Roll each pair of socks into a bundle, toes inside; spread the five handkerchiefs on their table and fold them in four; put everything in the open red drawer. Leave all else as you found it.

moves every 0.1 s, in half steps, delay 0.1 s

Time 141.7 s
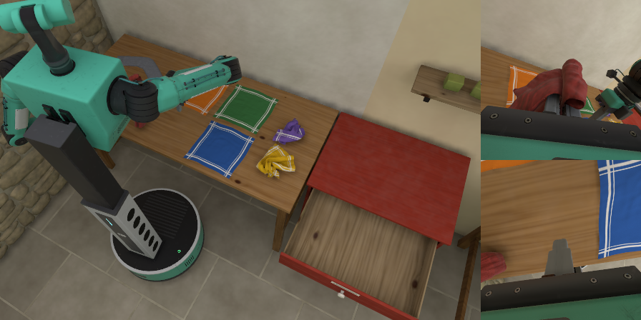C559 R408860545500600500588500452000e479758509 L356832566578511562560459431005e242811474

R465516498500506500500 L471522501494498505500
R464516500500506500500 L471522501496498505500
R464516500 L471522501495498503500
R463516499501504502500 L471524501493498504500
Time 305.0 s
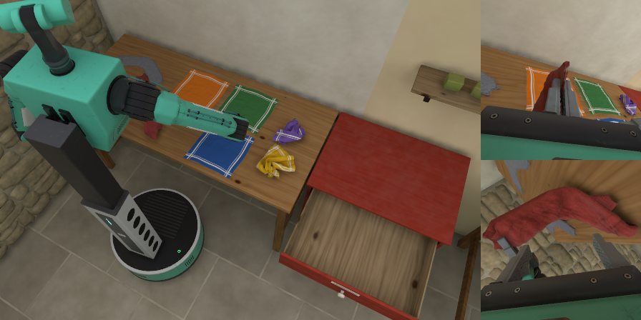C559 R384858545433552553514579440095e485792459 L358843579575516564566470431004e249815483

R488520477508504512500
hold
hold
hold
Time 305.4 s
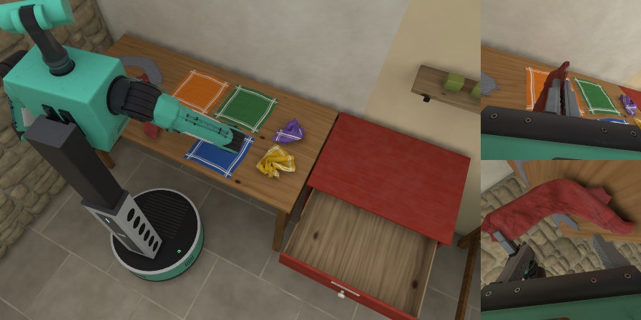C559 R382864539429540558504584447095e482797452 L358843579575516564566470431004e249815483

hold
hold
R499498498501500502500
R497500499
R497500499500500500500
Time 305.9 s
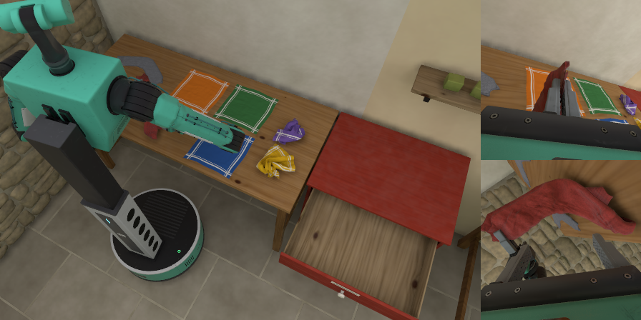C559 R382864539429539558503585447095e482797452 L358843579575516564566470431004e249815483

hold
hold
L499498498471494474500
L499498498443488450500
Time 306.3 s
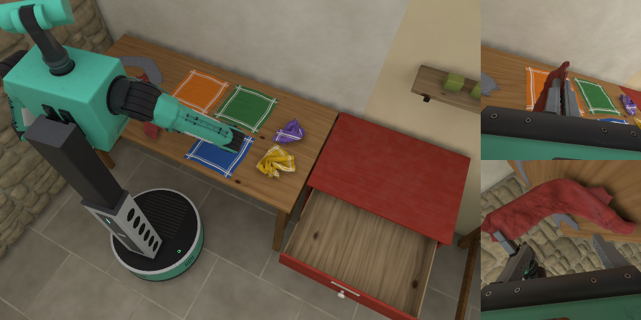C559 R382864539429540558503584447095e482797453 L358843579575516564565466432004e249815483

L499498498432488442500
L499498498431488441500
L497498499431486441500
L497500499431486441500
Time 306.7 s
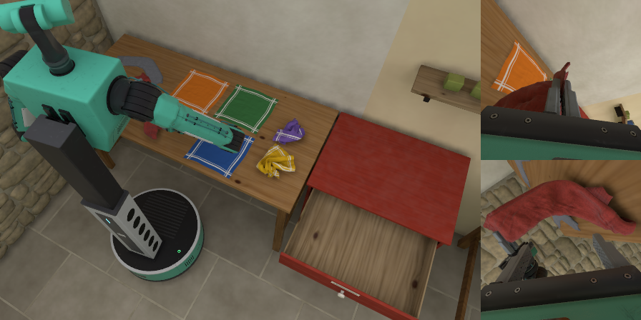C559 R382864539429540558503584447095e482797452 L358843579575516564544415470004e249815483

L499498498433488440500
L499498498433486440500
L499500498431486441500
L499498498431488441500
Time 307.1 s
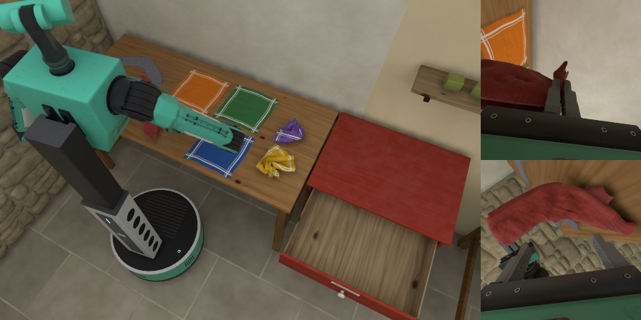C559 R382864539429540558503584447095e482797452 L358843579575516565507402516004e250815482

L499498498431488441500
L497498499434486442500e540516459
L499498498434486442500e554520448
L499498498431486441500
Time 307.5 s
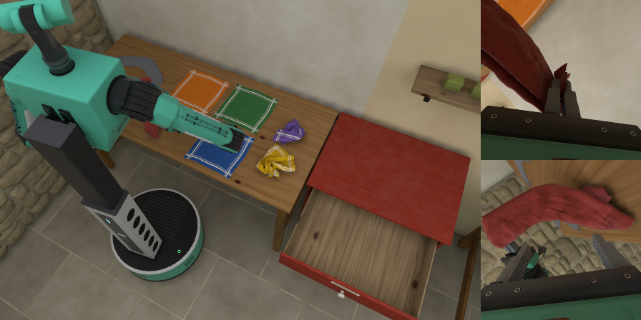C559 R382864539429540558503584447095e482797452 L358843579575516565458435564004e254817477

L499500498431486441500
L497500499431486441500
L497500499433486440500
L497498499433486440500
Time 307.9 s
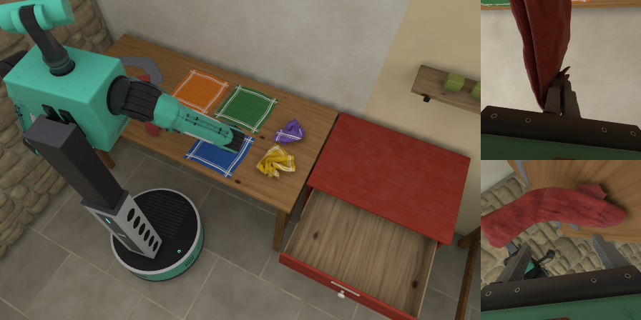C559 R382864539429540558503584447095e482797453 L358843579575516564436490576004e265820468

R499498498 L497498499431486441500e543506474
L498500496431486441500
L498500496431486441500
L497500499437488442500
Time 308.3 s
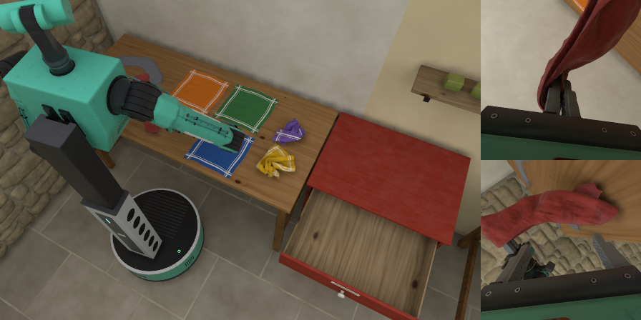C559 R382864539429540558503584447095e482797453 L358843579574516565441562552004e274821462

L497498499461492464500
hold
L497498499497500499500
hold
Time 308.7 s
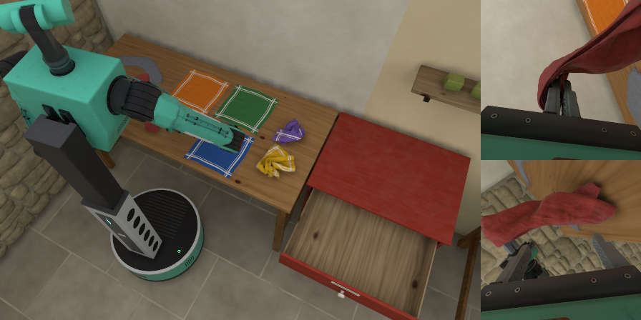C559 R382864539429540558503584447095e482797453 L358843579575516565455583532004e279822460

hold
hold
hold
L497498499
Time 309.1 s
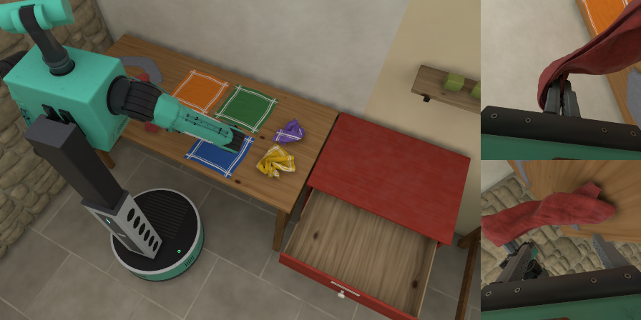C559 R382864539429540558503584447095e482797453 L358843579575516564455583532004e278822460

L496498500
hold
hold
hold
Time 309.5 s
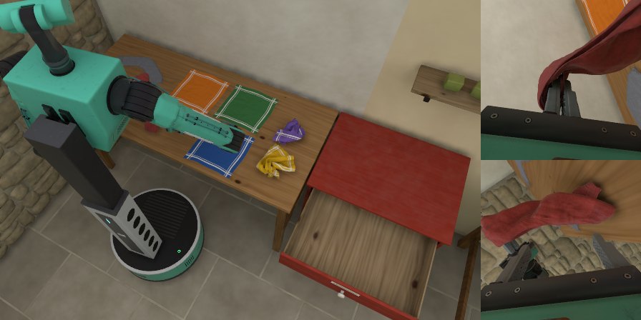C559 R382864539429540558503584447095e482797453 L358843579575516564455583532004e278822460

hold
hold
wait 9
L496516484498496501500
L494532467497494504500
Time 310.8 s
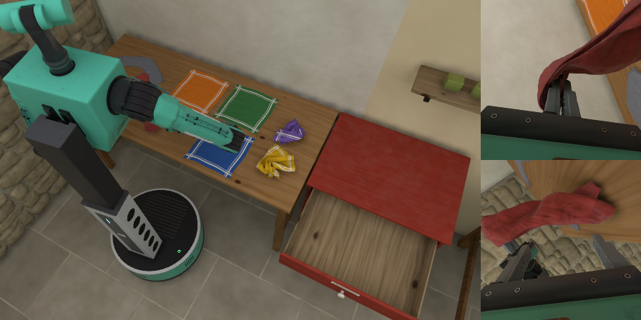C559 R382864539429540558503584447095e482797453 L358843579575517565454583531004e278822460

L492538459496492506500
L493538461496492506500
L494540462496494506500
L494540462496494506500
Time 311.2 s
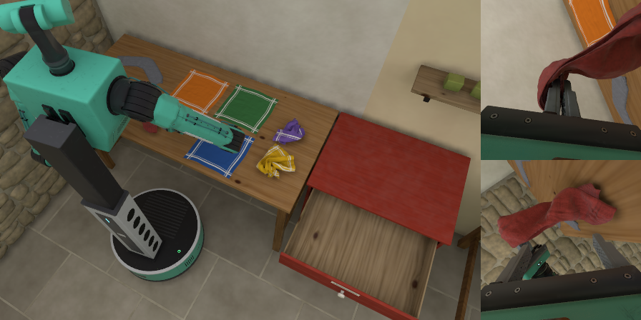C559 R382864539429540558503585447095e482797453 L357852571570521568449582527004e279820452

L493540461496492506500
L492538462496492506500e516488465
L492538462496494506500
L493536463494492501500
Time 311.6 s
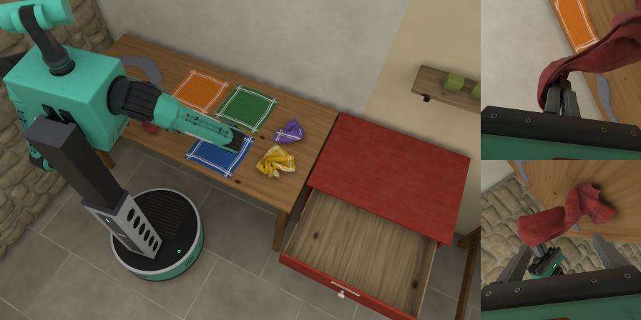C559 R382864539429540558503584447095e482797453 L356860562565526571444580522004e281817445

L495524478470484473500
L496508493448476441500
L497500499439474428500e515500494
L499500498438474426500
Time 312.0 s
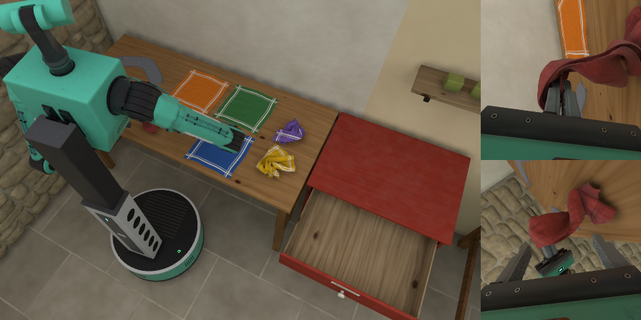C559 R382864539429540558503584447095e482797453 L355865559563528572467594492004e283816441

L499498498438472426500
L496498497437472425500
L496498497437472425500e520498494
L499500498438474426500
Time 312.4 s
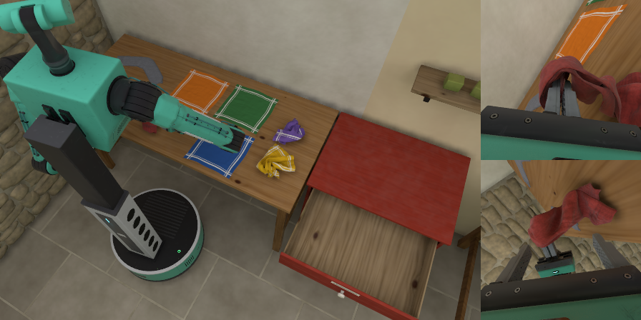C559 R382864539429540558503584447095e482797453 L355865558563528572525581447004e287815439

L500500500438474426500e522498495
L497498499435472425500
L497498499435472425500e525498492
L497498499437472425500e520500494
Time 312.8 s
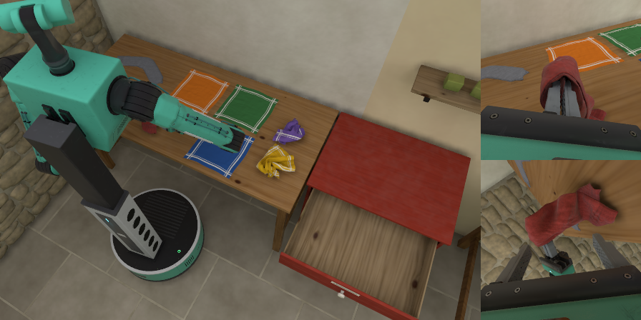C559 R382864539429540558503584447095e482797453 L355865559563528572565531431004e291815438

L499498498437472425500e493502504
L497498499442474431500
L497498499464484456500
hold
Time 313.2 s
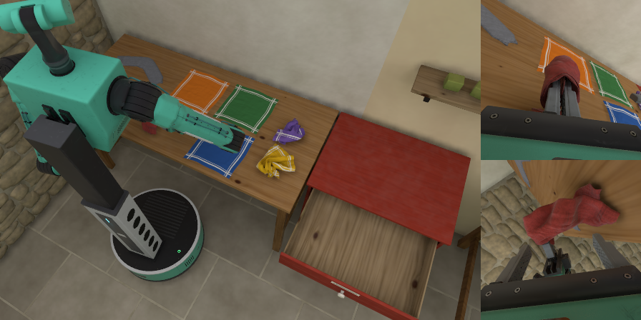C559 R382864539429540558503584447095e482797453 L355864559563528573576457451004e293815437

hold
hold
hold
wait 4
Le491502505
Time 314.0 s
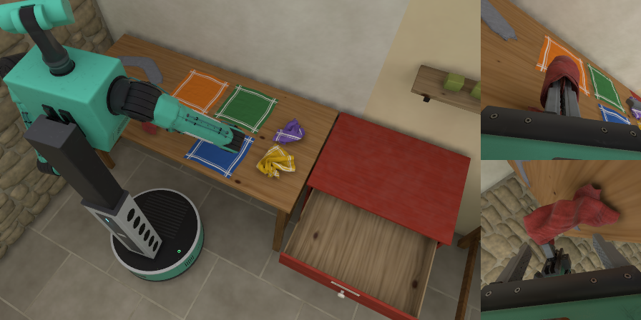C559 R382864539429540558503584447095e482797453 L355864559563528572575454453004e293815437

Le473504509
Le456506516
L497498499499500498500e452506520
Le469504514
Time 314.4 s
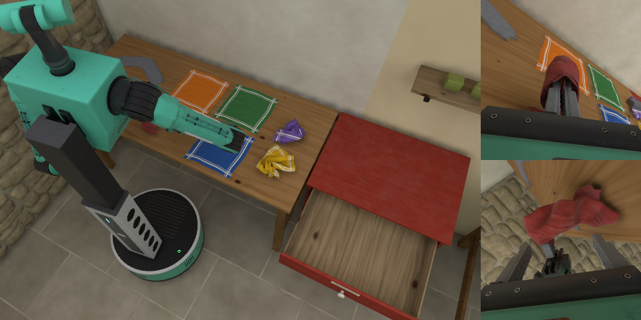C559 R382864539429540558503584447095e482797453 L355864559563528572575454453004e288815439

hold
hold
hold
L499500498503500496500
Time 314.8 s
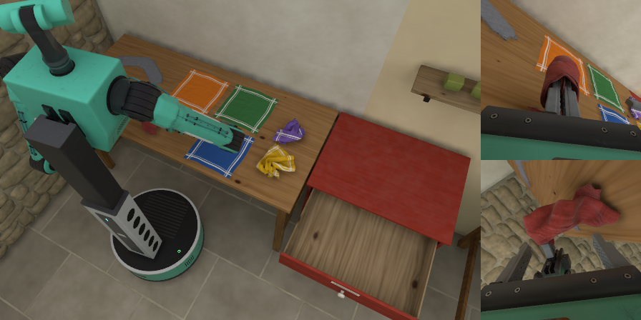C559 R382864539429540558503584447095e482797453 L355864559563528572575453453004e284816440

L499498498502498490500e513500498
L499498498479490468500
L497498499456482444500
L497498499446480433500e473502514
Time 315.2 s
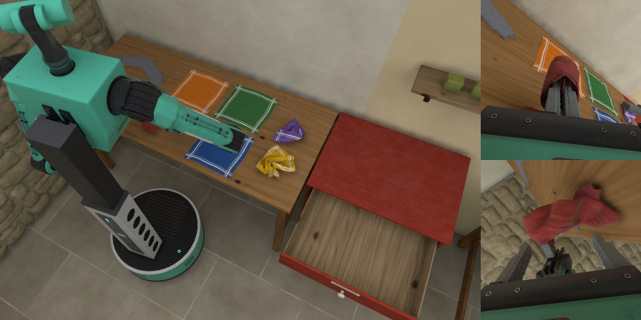C559 R382864539429540558503584447095e482797453 L355864559564525573570443458004e284816440

L499498498442480431500e468502516
L499498498440480432500
L499498498443478433500
L499498498443478433500e461502525
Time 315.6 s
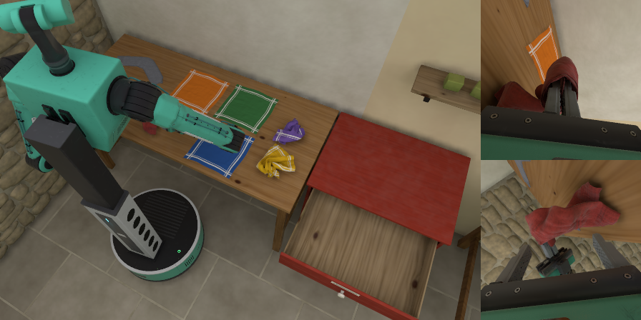C559 R382864539429540558503584447095e482797453 L355864559564525573540409496004e277816444

L499498498442478431500e456502532
L499500498440480432500
L499500498440480432500
L499498498443478433500e480500517
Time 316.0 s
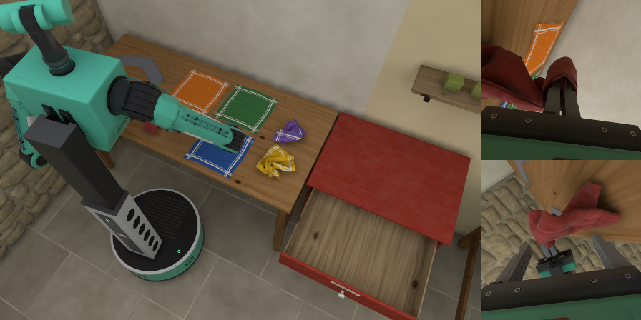C559 R382864539429540558503584447095e482797453 L355864559564525573482413545004e268816450

L501498497446480438500
L499500498463486458500
L499498498487494484500
hold
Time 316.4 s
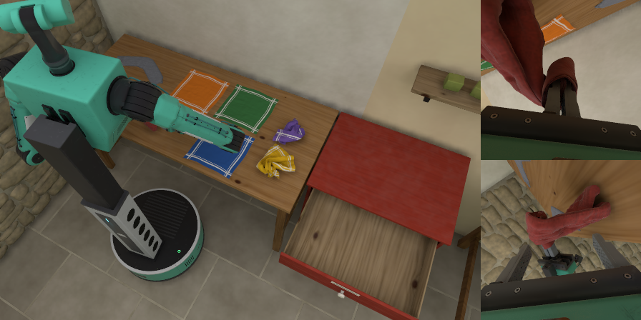C559 R382864539429540558503584447095e482797453 L355864559564525573445449566004e264816453

hold
hold
hold
hold
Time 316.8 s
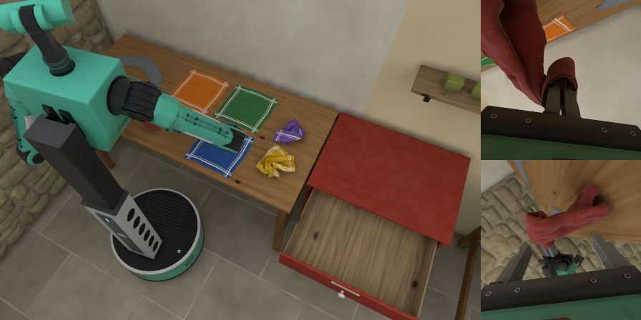C559 R382864539429540558503584447095e482797453 L355864559564525573444450566004e265816452

hold
hold
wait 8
L499500498498500501500
L499500498494498496500
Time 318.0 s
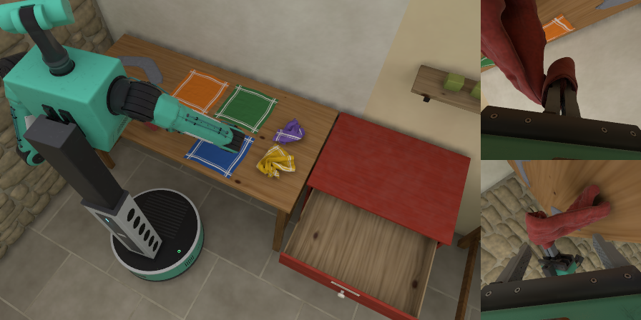C559 R382864539429540558503584447095e482797453 L355864559564525573444450566004e265816452

L499498498476492474500
L499498498458484452500
L499498498448480443500e487500514
L499498498447480440500
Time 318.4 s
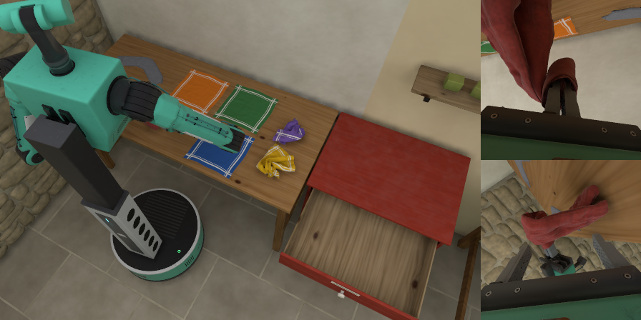C559 R382864539429540558503584447095e482797453 L355864559563526573432473569004e264816453

L499498498440478432500
L499500498444478434500e484500517
L499498498447478440500e480498522
L501498497451480444500
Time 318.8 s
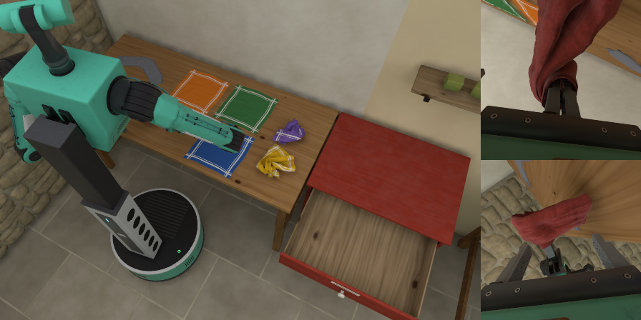C559 R382864539429540558503584447095e482797453 L355864559564526572423533555004e260816457

L499498498467486463500
L498500496488494486500
L498498496
hold
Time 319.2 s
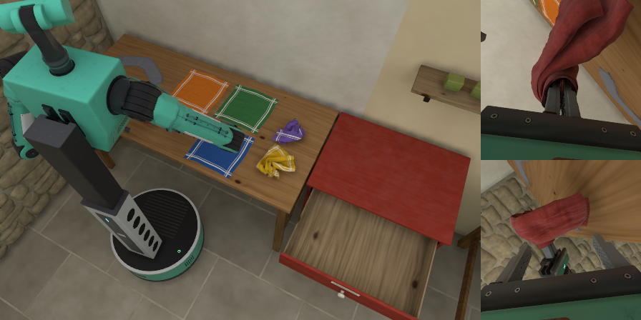C559 R382864539429540558503584447095e482797453 L355864559563527573431563536004e257816460

hold
L499500498
hold
hold
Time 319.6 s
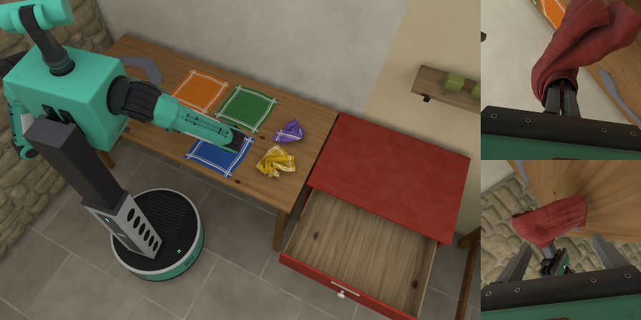C559 R382864539429540558503584447095e482797453 L355864559563527573431563536004e257816460

hold
hold
hold
hold
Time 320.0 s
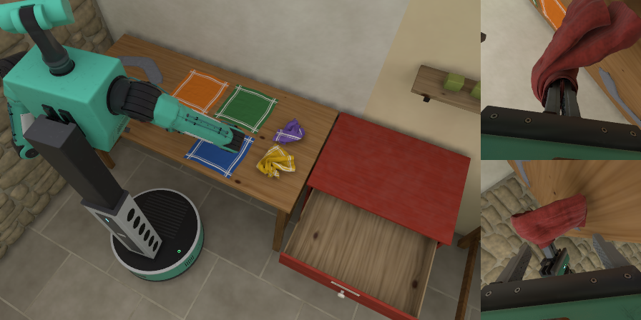C559 R382864539429540558503584447095e482797453 L355865559563527573431563536004e257816460

hold
hold
hold
hold
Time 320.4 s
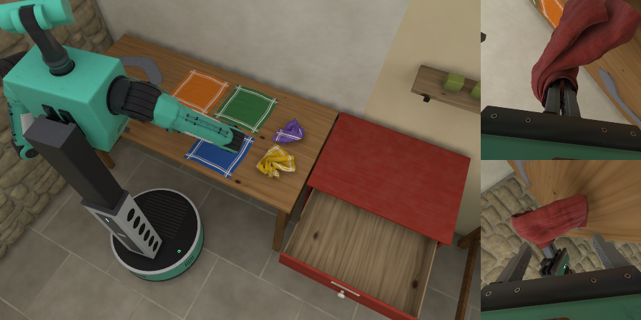C559 R382864539429540558503584447095e482797453 L355865559563527573431563536004e257816460

hold
hold
hold
hold
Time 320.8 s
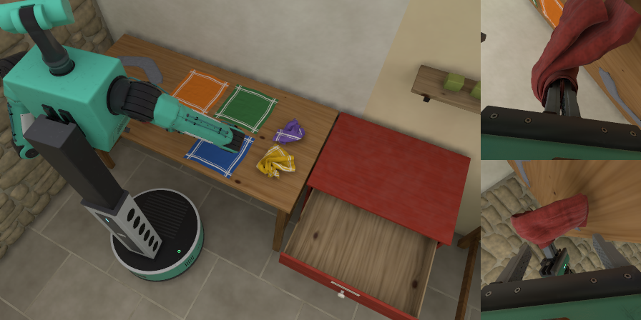C559 R382864539429540558503584447095e482797453 L355865559563527573431563536004e257816460

hold
hold
hold
hold
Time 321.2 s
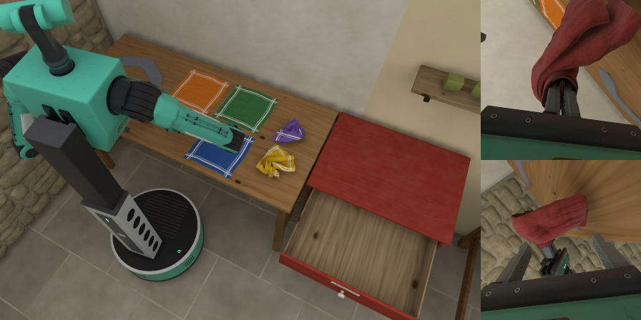C559 R382864539429540558503584447095e482797453 L355865559563527573431563536004e257816460

hold
hold
hold
hold
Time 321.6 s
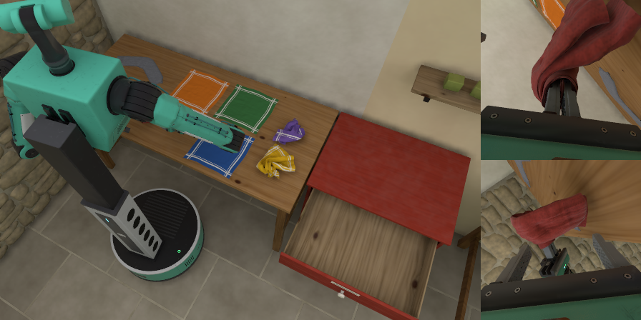C559 R382864539429540558503584447095e482797453 L355865559563527573431563536004e257816460

hold
hold
L499498498499500498500
Le488500515
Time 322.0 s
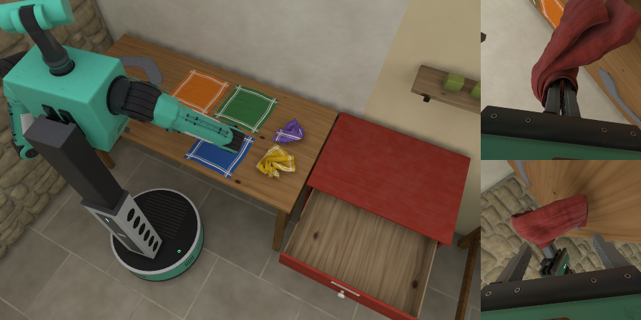C559 R382864539429540558503584447095e482797453 L355865559563527573431563536004e257816460

Le482498523
L499492498495500496500e485496519
L499480498487496484500e494496501
L500472500478492475500e520502465
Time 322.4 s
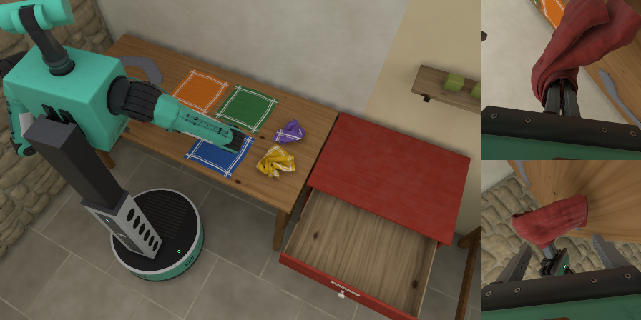C559 R382864539429540558503584447095e482797453 L355864558563527573432565535004e254815464

L499468498477490473500e536504448
L498468496479490472500e513498473
L499468498477490473500e482494509
L498474501472488467500e480496517
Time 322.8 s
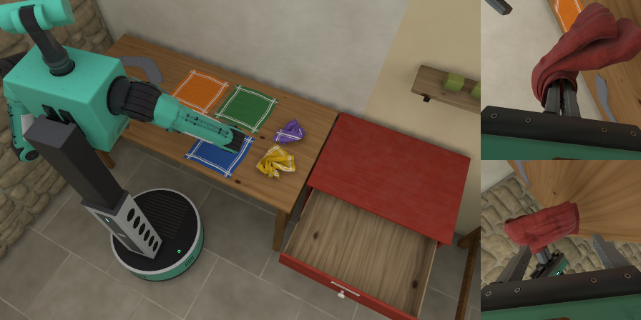C559 R382864539429540558503585447095e482797453 L355858558563526573444581519004e257815457

L497488499461486455500e497500499
L497494499451482444500e516502483
L499496498447480440500
L501498497447478440500
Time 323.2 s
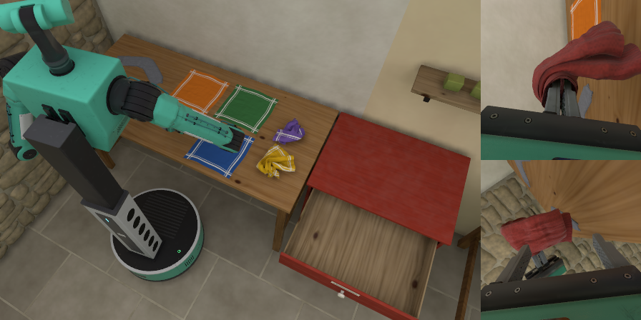C559 R382864539429540558503584447095e482797453 L355855559564527572473596489004e256815457

L499500498447478440500
L497500499449480441500
L497498499449480441500
L497498499456482449500
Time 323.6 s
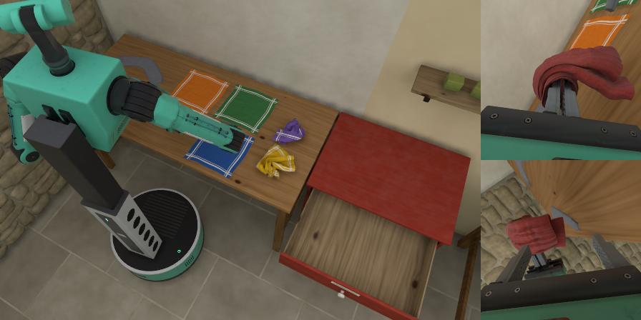C559 R382864539429540558503584447095e482797453 L355855559564527572521585451004e259815454

L499498498477490473500
L499498498494498492500
hold
hold
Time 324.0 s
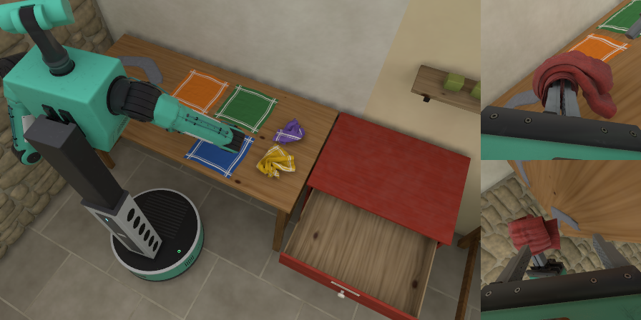C559 R382864539429540558503584447095e482797453 L355855559563526573544565438004e260815453

hold
hold
hold
hold
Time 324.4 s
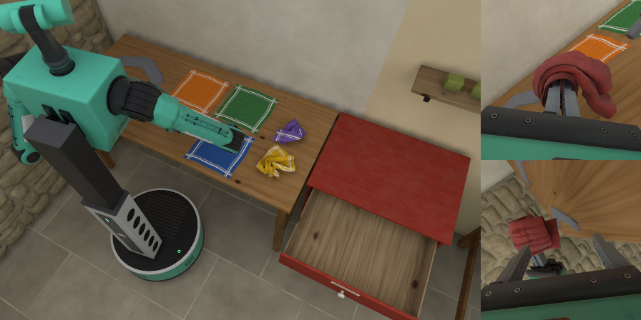C559 R382864539429540558503584447095e482797453 L355855559564526573544565438004e260815453

hold
hold
hold
hold
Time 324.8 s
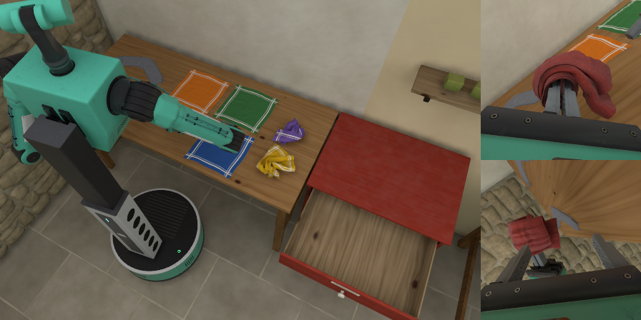C559 R382864539429540558503584447095e482797453 L355855559564526573543565438004e260815453

hold
hold
hold
hold
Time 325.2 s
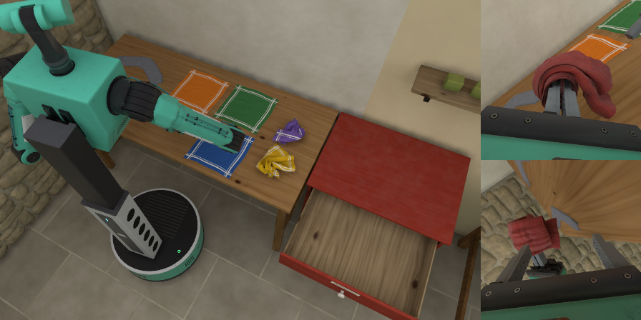C559 R382864539429540558503584447095e482797453 L355855559564526573543565438004e260815453

hold
hold
hold
hold
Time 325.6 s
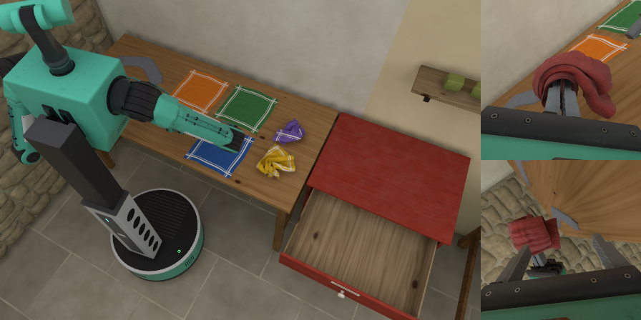C559 R382864539429540558503584447095e482797453 L355855559564526573543565438004e260815453

hold
hold
hold
hold
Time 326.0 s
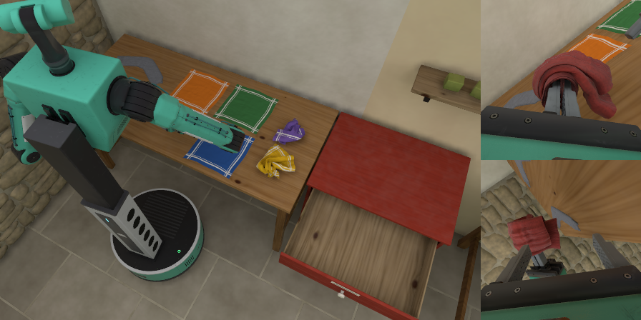C559 R382864539429540558503584447095e482797453 L355855559564526573543565438004e260815453

hold
hold
hold
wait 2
R489490514502498499500
